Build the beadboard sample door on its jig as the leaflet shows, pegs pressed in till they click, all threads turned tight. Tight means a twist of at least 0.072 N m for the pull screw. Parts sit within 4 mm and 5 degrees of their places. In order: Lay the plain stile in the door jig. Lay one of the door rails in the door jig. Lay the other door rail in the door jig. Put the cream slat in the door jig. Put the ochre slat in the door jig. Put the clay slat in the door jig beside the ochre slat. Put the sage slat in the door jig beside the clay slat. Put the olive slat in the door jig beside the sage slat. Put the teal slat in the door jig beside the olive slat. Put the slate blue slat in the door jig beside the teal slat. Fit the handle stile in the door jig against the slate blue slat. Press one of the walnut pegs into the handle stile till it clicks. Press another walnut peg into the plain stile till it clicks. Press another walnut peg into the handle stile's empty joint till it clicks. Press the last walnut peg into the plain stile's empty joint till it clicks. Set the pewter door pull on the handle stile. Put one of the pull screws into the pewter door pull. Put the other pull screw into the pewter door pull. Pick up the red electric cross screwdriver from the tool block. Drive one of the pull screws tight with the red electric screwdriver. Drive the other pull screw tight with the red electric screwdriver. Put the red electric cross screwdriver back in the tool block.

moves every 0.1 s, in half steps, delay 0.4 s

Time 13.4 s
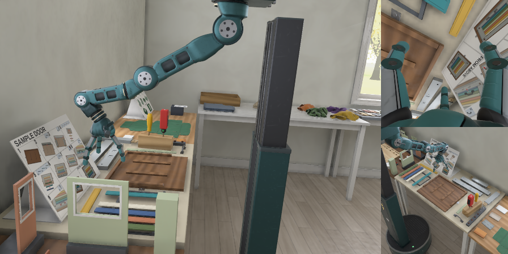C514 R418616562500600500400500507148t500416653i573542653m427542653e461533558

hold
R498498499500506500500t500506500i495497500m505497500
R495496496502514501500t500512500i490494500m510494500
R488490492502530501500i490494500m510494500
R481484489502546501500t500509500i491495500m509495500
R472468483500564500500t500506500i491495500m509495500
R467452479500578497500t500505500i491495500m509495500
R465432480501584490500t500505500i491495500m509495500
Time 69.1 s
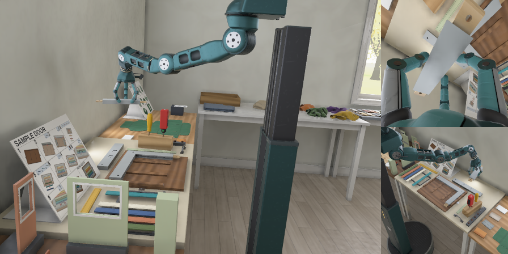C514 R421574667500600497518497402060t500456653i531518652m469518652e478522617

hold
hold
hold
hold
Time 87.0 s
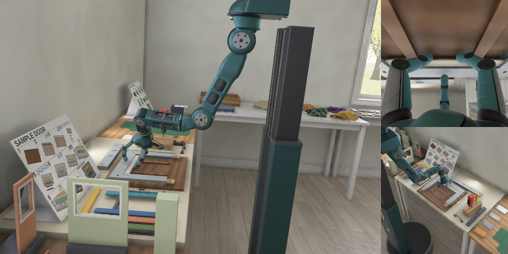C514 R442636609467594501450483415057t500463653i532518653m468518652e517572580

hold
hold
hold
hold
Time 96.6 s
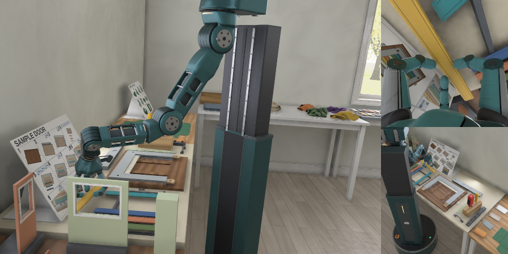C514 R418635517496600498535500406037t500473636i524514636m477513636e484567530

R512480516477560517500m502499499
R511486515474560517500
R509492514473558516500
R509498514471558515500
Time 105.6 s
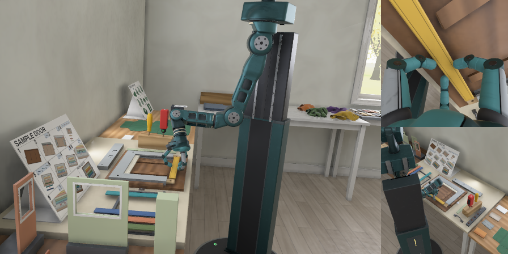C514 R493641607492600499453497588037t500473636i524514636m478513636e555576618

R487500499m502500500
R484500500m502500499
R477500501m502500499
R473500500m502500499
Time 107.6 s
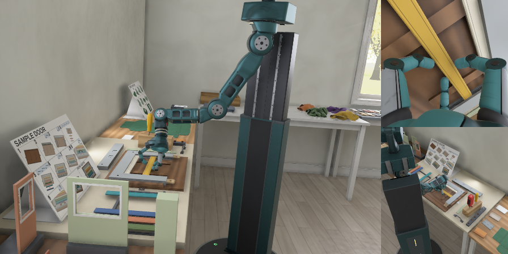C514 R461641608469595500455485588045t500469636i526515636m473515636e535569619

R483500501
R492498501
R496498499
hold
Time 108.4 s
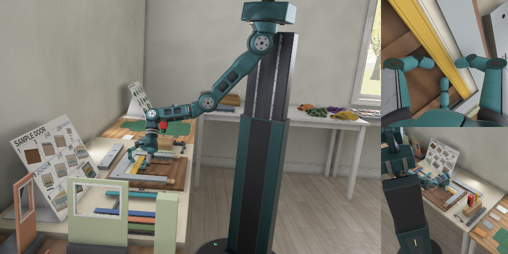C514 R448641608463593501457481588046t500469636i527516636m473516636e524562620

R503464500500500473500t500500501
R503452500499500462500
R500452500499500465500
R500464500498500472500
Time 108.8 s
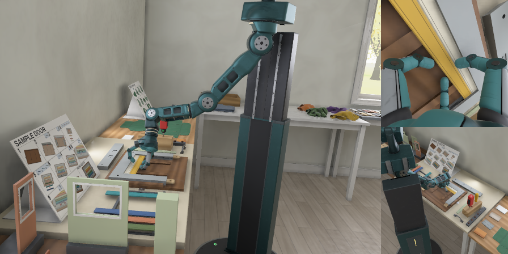C514 R449640608465594501456483588046t500469636i527516636m473516636e524561620

R503480500499500483500
hold
R504500501501500498500
R500500500
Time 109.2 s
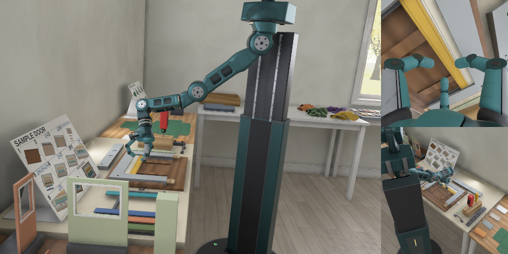C514 R450632608487599500454494588046t500469637i527516636m473516636e512550620

hold
hold
Rt500499500i500500501m499500501
Rt500494505i505503506m494503506
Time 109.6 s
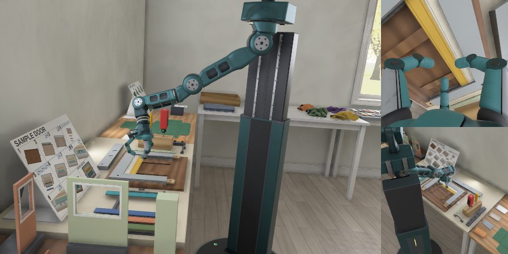C514 R450630608492600500453496588046t500469637i527516636m473516636e506542621

Rt500480513i519511515m480511515
Rt500463516i531518516m469518516
Rt500455511i536521511m464521511
hold
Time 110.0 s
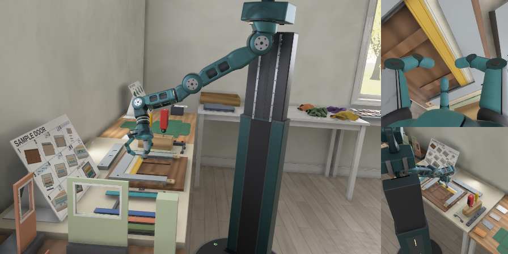C514 R450630608492600500453496588046t500469637i527516637m473516637e505542621

Rt500482499i517510499m483510499
hold
hold
R505500494500490500500t500505499i499499499m501499499
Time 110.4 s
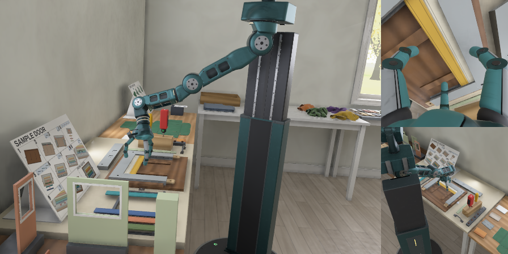C514 R450630608492600500453496588127t500427654i561535654m438536654e505542621

R510500485501478498500t500513500i493496500m507496500
R519498472503460500500t500513500i490494500m510494500
R527498460504442501500t500510500i490494500m510494500
R538500448506426500500t500505499i491495499m509495499
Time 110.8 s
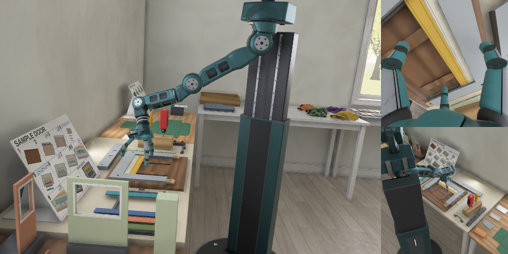C514 R450630608492600500453496588148t500416653i572542653m427542653e505542621

R540498439507414498500t500504499i491495499m509495499
R543500436508408497500t500504500i491495500m509495500
R540500436507408498500t500506500i490494500m511494500
R538498438505408497500t500507500i489494500m511494500
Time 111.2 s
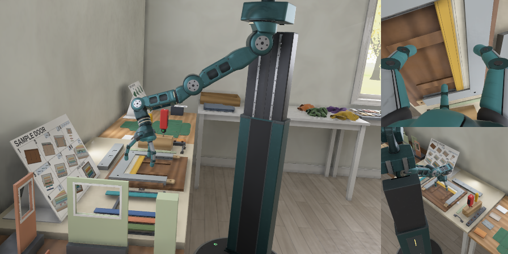C514 R454630602492600500427494568124t500431653i561535653m439535653e506543616

R538500435505408497500t500508500i490494500m510494500
R535500435505408497500t500508500i490494500m510494500
R535502435505408497500t500508500i490494500m511494500
R533502435505408497500t500508500i490494500m510494500
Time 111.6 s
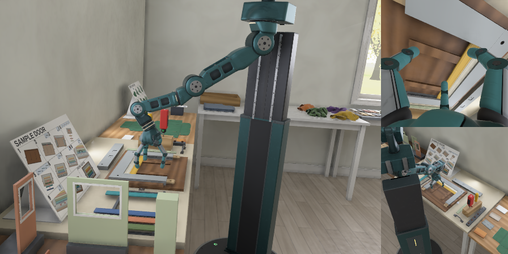C514 R462630589493600500401493509103t500437652i550529653m450529652e507542604

R533504435504408495500t500508500i490494500m510494500
R531504434503406497500t500512500i490494500m510494500
R530504436503406497500t500512500i491495500m509495500
R530506436503408497500t500512500i496497500m504497500
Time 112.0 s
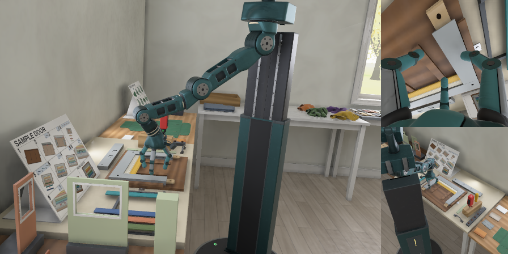C514 R470630575496600500416496445078t500446652i538522652m462522652e511543591

R531506434501408498500t500512500i497498500m503498500
R531508434501406498500t500503500i496497499m504497499
R530510436501406498500t500511496i483490493m517490493
R530510436500408500500t500503500i499500500m501500500
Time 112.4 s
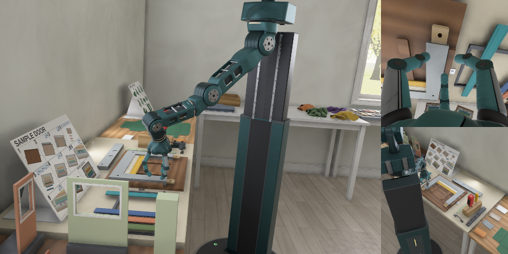C514 R476631562498600500469500405052t500460652i527516653m473516653e520548581

R530510438500410500500t500508499i494496498m506496498
R526510443500418500500t500499502i508505503m491505503
R521508452498432499500
R515506465498452499500
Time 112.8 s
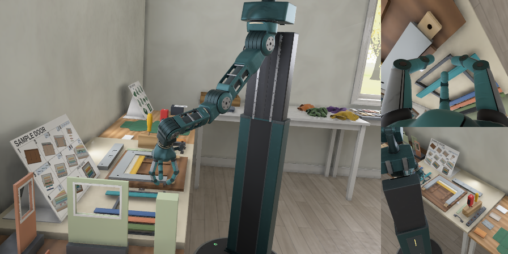C514 R482632548499600501535501406031t500470651i518510650m482510650e532554575

R510504479500468500500
R504502490499484502500
hold
hold
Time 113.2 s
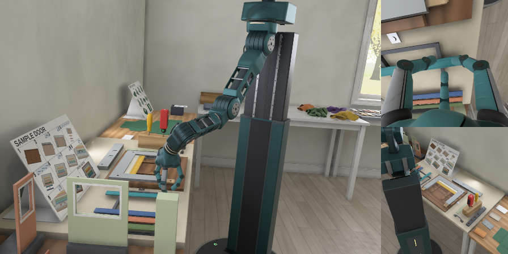C514 R487634537500600500579500438038t500471652i523513652m477514652e541559575

hold
B508500500
B520500500
B536500501
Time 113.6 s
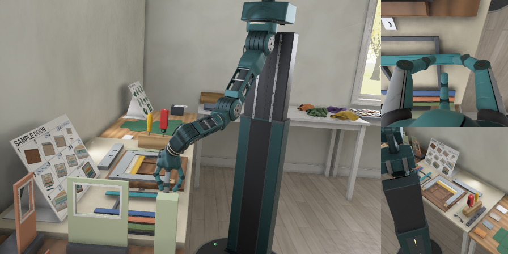C514 R487635535499600500585500447041t500471652i525514652m475515652e543560576

R497506492501500498500 B548500503
B557500504
B561501503
B563501503
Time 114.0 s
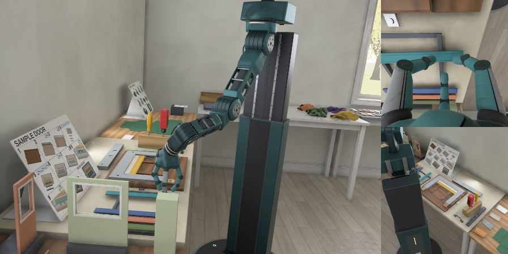C514 R485634532499600499584500446041t500471652i525514652m475515652e541561573

B560500501
B553500499
B542500500
B528500501
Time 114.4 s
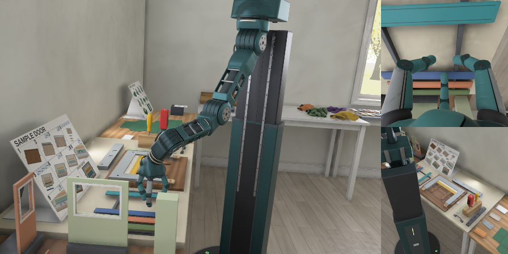C514 R473635510500600500585500447041t500471652i525514652m475515652e529560554

B513500500
hold
hold
hold
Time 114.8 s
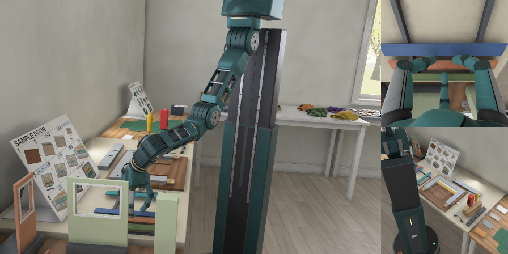C514 R462635492500600500585500447041t500471652i525514652m475515652e518560535

hold
hold
hold
hold
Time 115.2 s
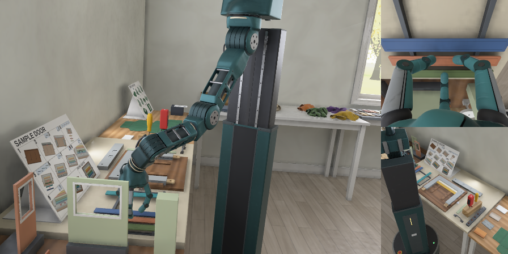C514 R462634491500600500585500447041t500471652i525514652m475515652e516560532

hold
R502502504
R503510503
R503518503
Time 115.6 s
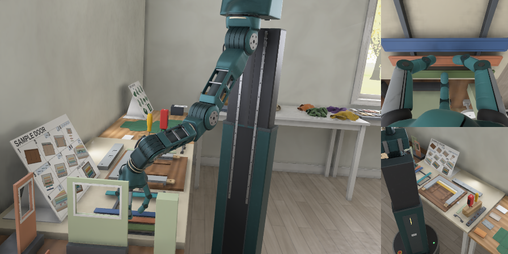C514 R461635491500600500585500447041t500471652i525514652m475515652e516560532

R503522503
R500516503
R500510503t500497500i503502500m497502500
Rt500495500
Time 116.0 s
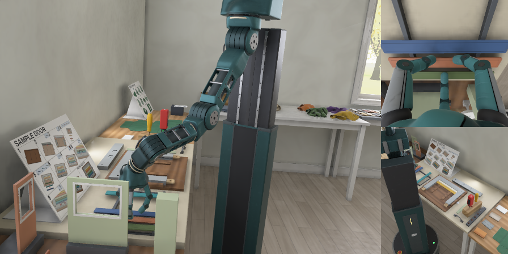C514 R461636492500600500585500447041t500471652i525514652m475515652e516561532

Rt500494501
Rt500494501
hold
R499504502t500500501
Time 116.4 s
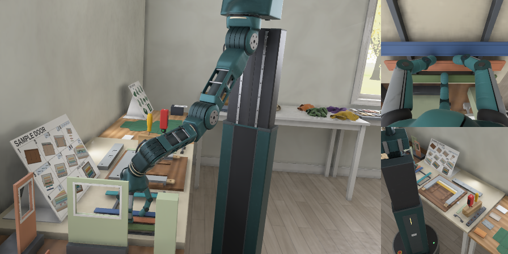C514 R462638492499600500585500447042t500472652i526515652m474515652e516560532

R500506503t500502500
R502506501t500502500
R500506500m499500501
R501506498
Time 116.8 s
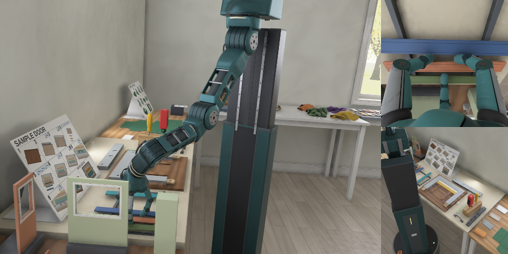C514 R462639492500600500585500447049t500465653i528516652m472516652e516560532

hold
Rm497502502
Rt500503500i498499501m501499501
Rt500506500i497498500m504498500
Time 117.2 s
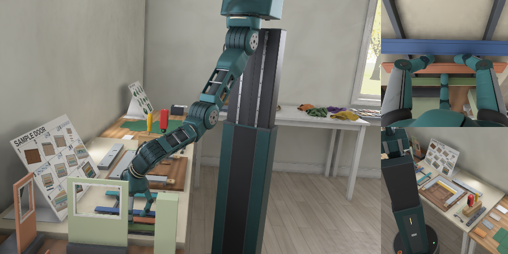C514 R462640493500600500585500447047t500467653i528516652m473515652e515560532

Ri496498501m505497500
Rt500506500i495497500m505497500
Rt500500499m501500500
Ri494497499
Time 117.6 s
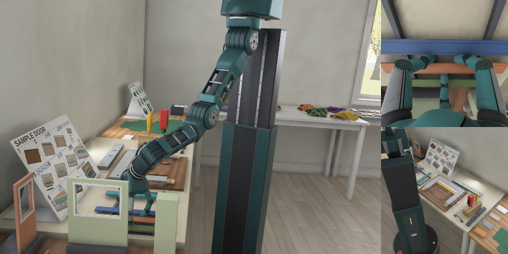C514 R462641492500600500585500447046t500469653i527516652m473516653e516560532

Ri494497500
hold
Rt500502500i497498498m506497498
Rt500503499i496498497m508496497
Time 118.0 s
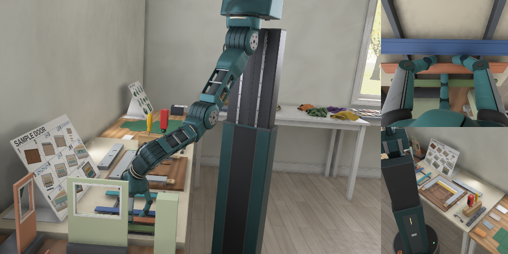C514 R462641492500600500585500447040t500473653i524514653m474515654e515560531

hold
hold
hold
R500496500
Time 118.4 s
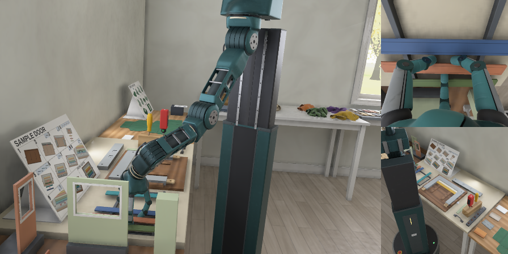C514 R462641492500600500585500447038t500472652i520512653m474515653e515560531

R499490502
R500482506500502500500
R504476514500506500500
R509474535500512500500
